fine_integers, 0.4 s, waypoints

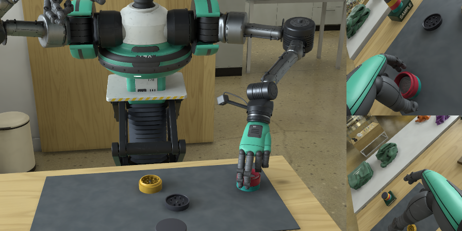R 491 -150 456, 55 65 -52, 65 -73 -22, 96, tips 15 -12 123, 24 105 124, 6 106 125, -10 40 66, -22 39 60. L 546 247 32, -1 0 -100, -93 37 1, 80, tips 15 1 124, 24 -94 125, 7 -94 125, -10 -40 65, -21 -40 59. Camera 1527 -17 590, -93 7 -36, 8 100 -1
49109,-15023,45561,-22528,-7040,-11125,9600,1505,-1229,12298,2375,10538,12434,614,10630,12534,-973,3986,6632,-2164,3939,6001,54606,24703,3204,17595,-25977,-122,8023,1501,119,12422,2389,-9373,12527,653,-9436,12511,-976,-4023,6532,-2121,-3985,5861

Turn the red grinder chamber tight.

49134,-15042,45528,-22531,-7031,-11121,9600,1492,-1200,12307,2382,10544,12432,543,10631,12533,-971,4024,6604,-2148,3941,5994,54930,24813,3341,26433,-17041,11,8084,1508,109,12425,2387,-9392,12525,650,-9433,12561,-979,-4027,6580,-2110,-3936,5914
